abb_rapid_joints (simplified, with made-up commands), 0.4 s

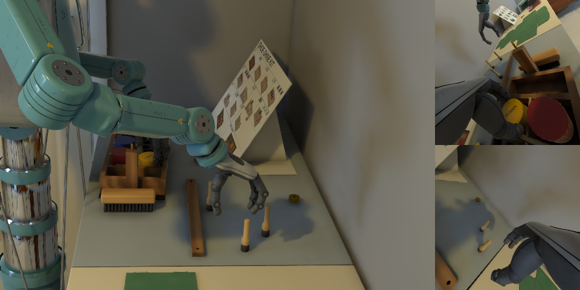R joints 42 56 -69 92 38 -38 39, 486 -311 133, 0 0 -100, 98 20 0, 59, tips 15 9 124, 24 83 125, 7 84 125. L joints -7 16 -30 108 22 -56 -20, 305 74 67, 0 -1 -100, -65 76 0, 56, tips 15 -11 124, 24 -81 125, 6 -82 125. Torso joints 456. Base. Camera 325 -1461 800, 9 91 -41, 100 -8 5
T_ROB_R: MoveAbsJ [41.9,56.1,-68.6,92.0,38.1,-37.8,39.0], v10, fine, tool0;
T_ROB_R: g_MoveTo 59.2;
T_ROB_R: Set_thumb [14.9,9.5,124.5];
T_ROB_R: Set_index [24.3,83.4,125.2];
T_ROB_R: Set_middle [6.7,84.0,125.3];
T_ROB_L: MoveAbsJ [-6.8,16.5,-30.0,107.6,21.9,-56.1,-20.1], v10, fine, tool0;
T_ROB_L: g_MoveTo 55.7;
T_ROB_L: Set_thumb [14.9,-10.8,124.4];
T_ROB_L: Set_index [24.1,-81.4,125.3];
T_ROB_L: Set_middle [5.9,-81.6,125.4];
Set_torso [456.4];
Set_base [0.0,0.0,0.0];

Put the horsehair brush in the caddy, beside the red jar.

T_ROB_R: MoveAbsJ [42.0,56.1,-68.6,91.9,38.2,-37.7,39.0], v10, fine, tool0;
T_ROB_R: g_MoveTo 59.0;
T_ROB_R: Set_thumb [15.1,9.3,124.5];
T_ROB_R: Set_index [24.2,82.8,125.2];
T_ROB_R: Set_middle [6.7,83.7,125.4];
T_ROB_L: MoveAbsJ [-2.0,15.7,-34.0,113.0,23.9,-65.5,-21.1], v150, fine, tool0;
T_ROB_L: g_MoveTo 47.8;
T_ROB_L: Set_thumb [14.9,-15.2,124.4];
T_ROB_L: Set_index [23.6,-79.7,125.2];
T_ROB_L: Set_middle [6.4,-79.9,125.4];
Set_base [0.0,0.3,0.0];
